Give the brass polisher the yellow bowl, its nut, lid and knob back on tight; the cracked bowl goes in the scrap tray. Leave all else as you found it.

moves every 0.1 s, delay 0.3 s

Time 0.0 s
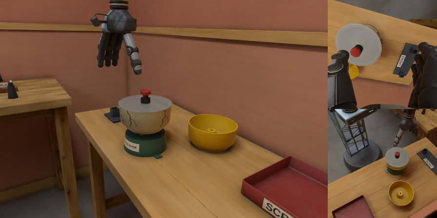C520 R464532447500600501431500572152t500408676i530590678m500590678r470590678e413402361

hold
Ri500503499r500503499
Ri500513494r500513494
Ri500520490r500520490
Ri500528483r500528483
Ri500522485r500522485
Ri500512491r500512491
Ri500506495r500506495
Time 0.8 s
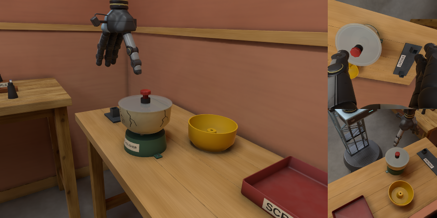C520 R464532447500600501431500572152t500408676i530606671m500590678r470606671e413402362

Ri500503497r500503497
hold
R503499498500504500500t500504500i500502498m500497500r500502498
R509497494500509500500t500507500m500493500
R514496491500520500500t500510500m500490500
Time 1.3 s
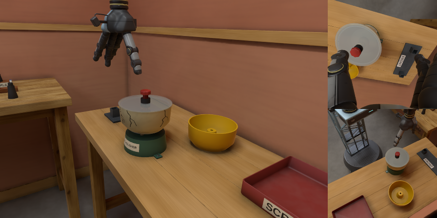C520 R464532447500600501431500572152t500407676i530622659m500590678r470622659e413402362

R516496490500531500500t500510500m500490500
R515496490500539500500t500510499m500490499
R514495490500542500500t500508499m500490499
R515495490500544500500t500507500m500489500
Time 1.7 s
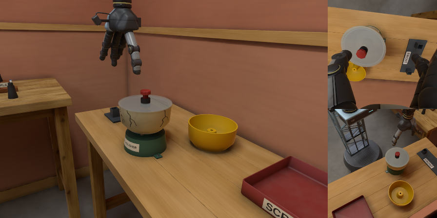C520 R468531444500600501446500584142t500416676i530622660m500581679r470622660e413401361

R515495490499544500500t500506500m500489500
R515496490499544500500t500507500m500489500
R515496490500544500500t500507500m500489500
R516497490500544500500t500508500m500489500
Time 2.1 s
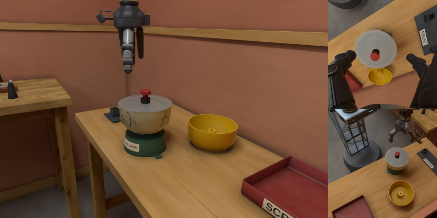C520 R474529440500600501503499600119t500425676i530622660m500568678r470622660e411401362

R515498490500543500500t500508499m500489500
R515501491499541500500t500509500m500488500
R514503491499538500500t500509500m500488500
R512507492499529499500t500509500m500495500
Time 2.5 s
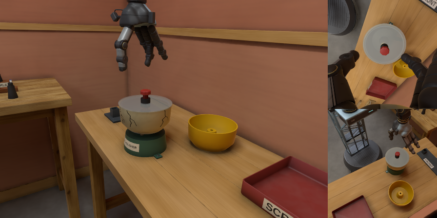C520 R480528436500600500561500579098t500433676i530622660m500555678r470622660e410401363

R507510495500517499500t500509500m500495500
R503508497500508500500t500509500m500497500
R501504499t500509500
Rt500511500
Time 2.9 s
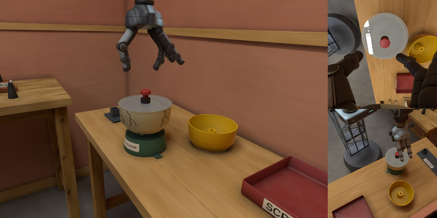C520 R486530433500600500591500542077t500443676i530622660m500544678r470622660e411402366

Rt500504500i500502498m500491499r500502498
Rt500515498i500499501m500474494r500499501
R500501500500501500500t500502500i500503497m500501500r500503497
R500503501500506500500t500501500i500504496r500504496
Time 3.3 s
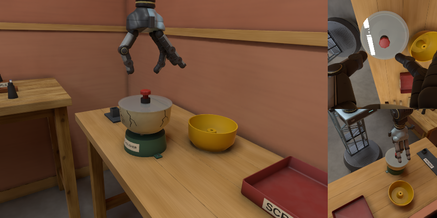C520 R486531432500600500592501538064t500453676i530622660m500541678r470622660e411403367

R500504502500515499500
R500505502500528499500t500499500i500505496r500505496
R500506502500539500500i500503497r500503497
R500506502500545500500i500503497r500503497
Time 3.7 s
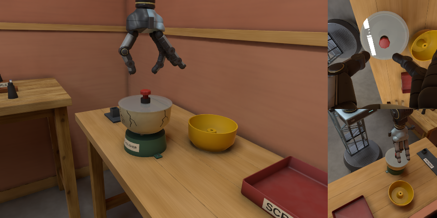C520 R486532433500600500594500533055t500458676i530621660m500537678r470621660e411403367

R500506502499547500500
R499505501499548499500
R500505502500548499500
R500506502500548499500
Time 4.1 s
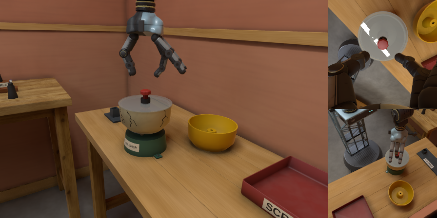C520 R486534433500600500598500479059t500458676i530624657m500540678r470624657e410404371

R500506502500548500500
R500506502499548500500
R501505502499548500500
R500506502500548499500
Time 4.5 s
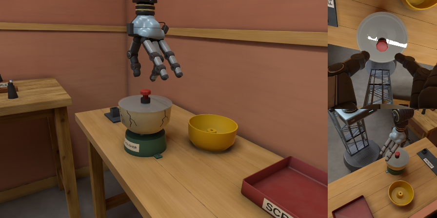C520 R486536434500600500563500422059t500458676i530625657m500540678r470625657e406405377

R500506502500548499500
R500506501500548499500
R500505502499547500500
R500506502499546500500
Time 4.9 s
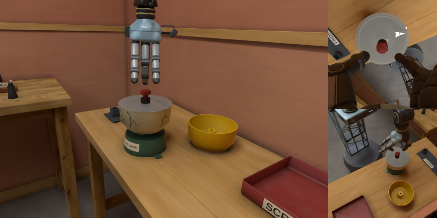C520 R486539435500600500500500400059t500458676i530625657m500540678r470625657e403408383

R500506502500542500500
R500506501500532500500
R500505501500521500500
hold
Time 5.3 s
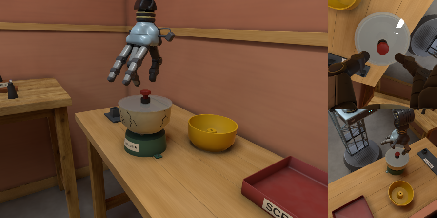C520 R486541436500600500438499421059t500458676i530625657m500540678r470625657e399411390

R500501500500503500500
hold
hold
R500502500
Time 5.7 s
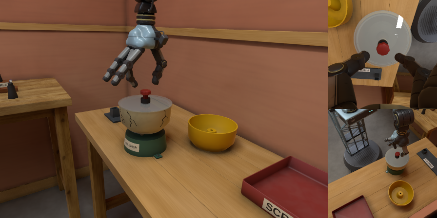C520 R486543436500600500420500440059t500458676i530625657m500540678r470625657e397413394

R501510498t500504500m500496500
R502519497t500507500m500493500
R501522497t500510500m500490500
R501517499t500512500m500489500
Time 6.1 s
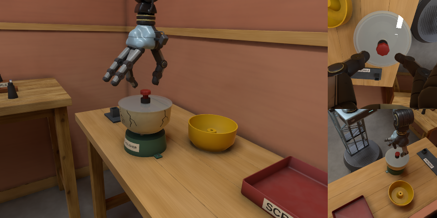C520 R486543436499600500420500440059t500458676i530625657m500540678r470625657e397413394

R500509499t500512500m500488500
Rt500505500m500497500
Rt500507497i500497503m500488496r500497503
Rt500518493i500493506m500470488r500493506
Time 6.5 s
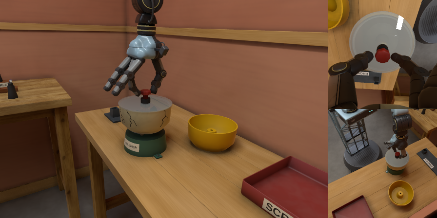C520 R487551435499600500420499440038t500468676i530625657m500529678r470625657e399416397

Rt500529487i500493506m500455476r500493506
Rt500531486i500492506m500453474r500492506
Rt500532485i500492506m500452473r500492506
Ri500492506r500492506
